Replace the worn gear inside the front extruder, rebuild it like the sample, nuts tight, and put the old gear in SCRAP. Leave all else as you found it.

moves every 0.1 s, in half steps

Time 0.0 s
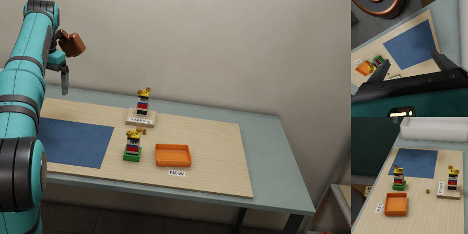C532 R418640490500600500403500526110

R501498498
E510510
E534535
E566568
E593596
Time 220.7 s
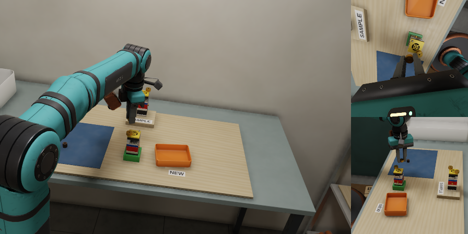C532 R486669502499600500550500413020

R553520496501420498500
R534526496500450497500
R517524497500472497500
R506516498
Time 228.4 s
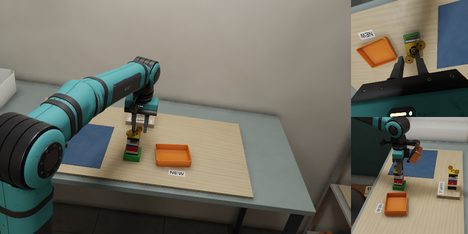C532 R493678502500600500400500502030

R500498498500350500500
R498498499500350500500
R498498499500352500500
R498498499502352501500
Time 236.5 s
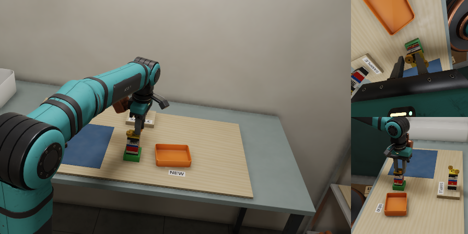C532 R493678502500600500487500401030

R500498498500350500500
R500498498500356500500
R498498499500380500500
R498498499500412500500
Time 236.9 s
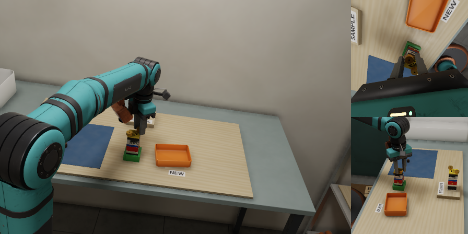C532 R493678502499600500563501422030

R498498499500450500500
hold
hold
R500498497499500498470
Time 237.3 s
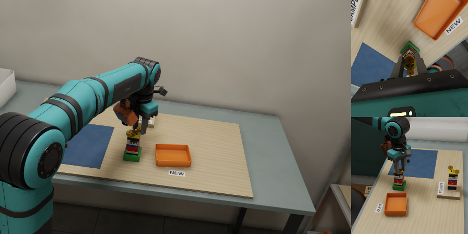C532 R493678502499600500578501438030

hold
R499498498
R499498498500500500500
R499498498500502500500
R499498498500516500500
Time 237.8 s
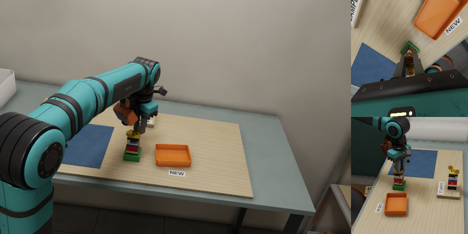C532 R493678502500600500578500437020

R499498498500536500500
R499498498500576500500
R500498497500610500500
R500498497500636500500
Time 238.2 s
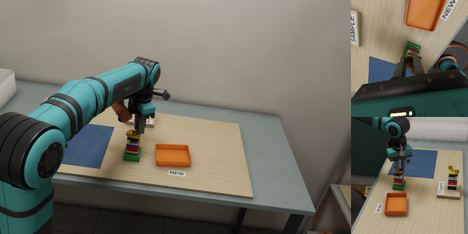C532 R493678502499600500545500411020

R499498497500644500500
R499498497500648500500
R500498498500648500500
R500498498500650500500
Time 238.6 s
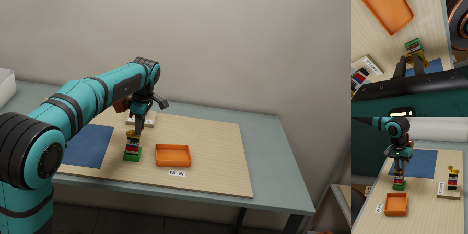C532 R493678502500600500465500406020

R499498496500650500500
R500498496500650500500
R499498496500650500500
R500498497499650502500
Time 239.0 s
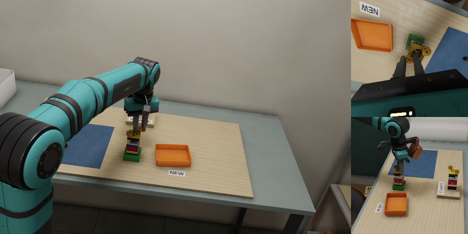C532 R493678502500600501407500464020

R499498497497650501500
R499498498498650501500
R498498496498648500500
R499498496500648500500
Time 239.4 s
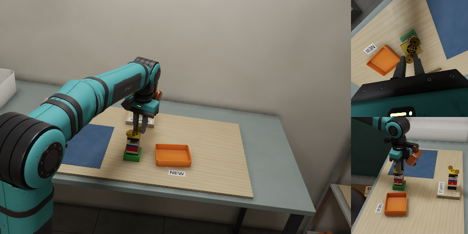C532 R493678502500600500411500545020

R499498496500648500500
R498498497500650500500
R497498497497650500500
R499498497497650501500
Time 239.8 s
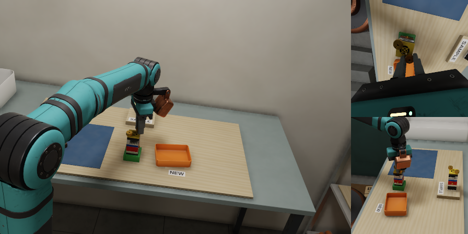C532 R493678502500600501463499593020

R499498497497650501500
R498498498498650500500
R498498498498650500500
R497498497498650501500
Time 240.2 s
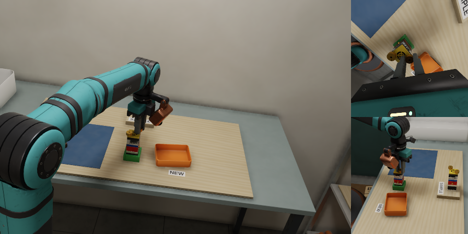C532 R493678502500600500554500584020

R498498496498648501500
R499498498498648501500
R498498499499642502500
R498496499499604502500
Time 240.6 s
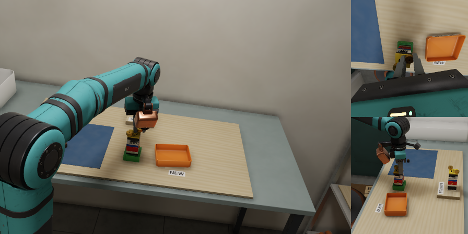C532 R493679502500600500598500519020

hold
R498496498
hold
R498496498500502500500
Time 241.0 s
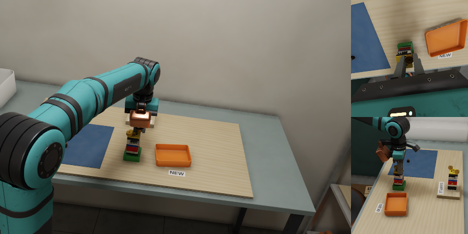C532 R493679502500600500600500503020

hold
hold
hold
R500496498500500500511
hold
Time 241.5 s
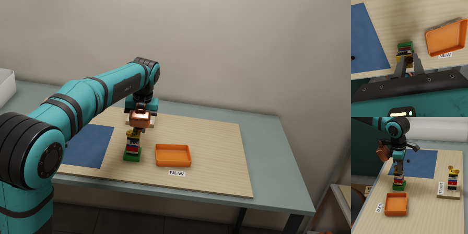C532 R493678502500600500600500502027

hold
hold
R498500498500474500500
R498498498500430500500
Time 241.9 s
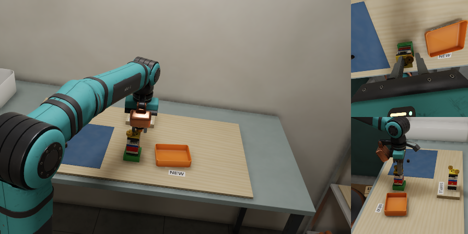C532 R493678502500600500600500508031

R498498498500388500500
R498498498500362500500
R501498498500354500500
R498498499500350500500
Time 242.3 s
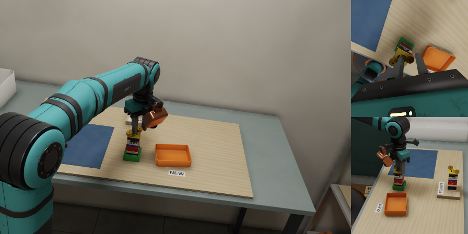C532 R493678502500600500575500566031

R498498499500350500500
R499498498500350500500
R499498498500352500500
R500498498502352500500
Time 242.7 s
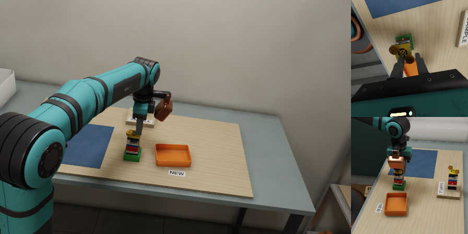C532 R493678502500600499502501600031

R500498498502350500500
R500498498502350500500
R499496497500350500500
R498498499500352500500
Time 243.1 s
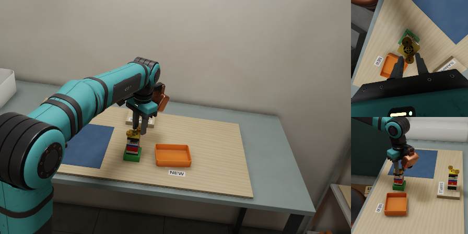C532 R493678502500600500427500568031

R499498499500350500500
R499498498500350500500
R499498498500350500500
R500496498500352500500
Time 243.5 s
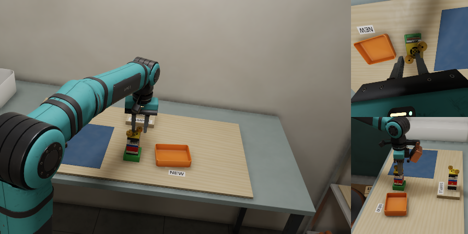C532 R493678502500600500402500481031

R500498498500352500500
R501498498500350500500
R499498497500350500500
R498498499500350500500
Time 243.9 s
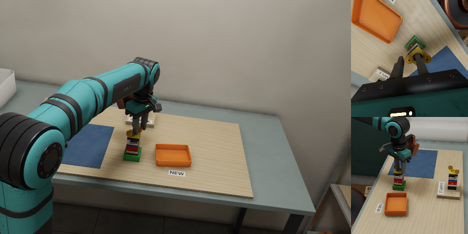C532 R493678502500600500440500420031

R499496498500352500500
R499498498500352500500
R500498498500350500500
R500498498500350500500
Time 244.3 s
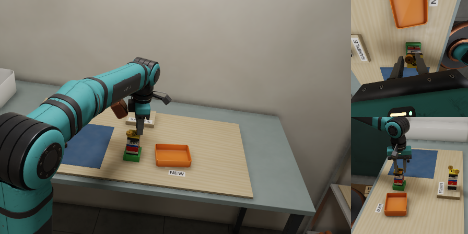C532 R493678502500600500519500402031

R500498498500366500500
R501498498500396500500
R498498499500432500500
hold
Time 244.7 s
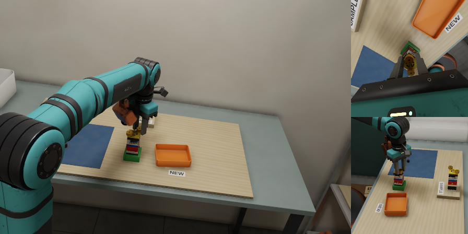C532 R493678502500600501576501435031

hold
hold
R500498497499500498470
hold
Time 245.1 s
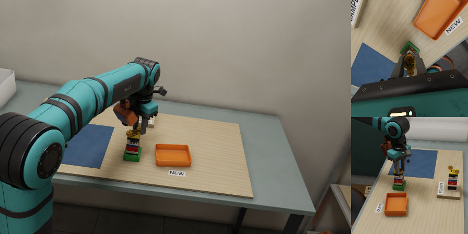C532 R493678502500600500578500438028

hold
R499498498500500500500
R499498498500508500500
R499498498500524500500
R499498498500556500500
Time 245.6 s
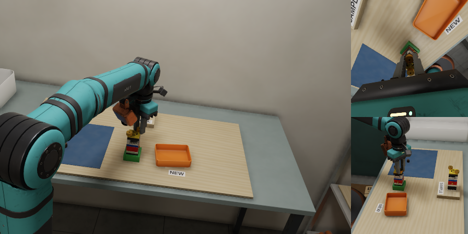C532 R493678502500600500576500435020

R499498498500594500500
R500498497500624500500
R500498497500642500500
R499498497500648500500
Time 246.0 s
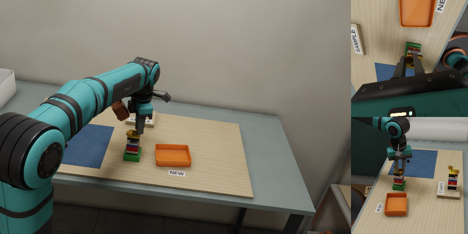C532 R493678502500600500536500407020

R501498498500650500500
R500498498500648500500
R500498498500648500500
R499498496500648500500
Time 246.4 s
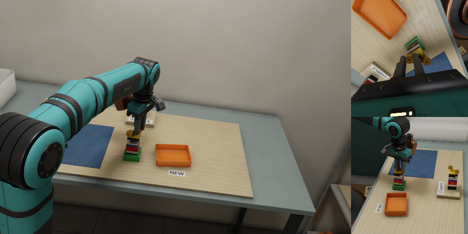C532 R493679502500600500455500411020

R500498496500650500500
R500498497500650500500
R499498497499650502500
R499498497499650502500
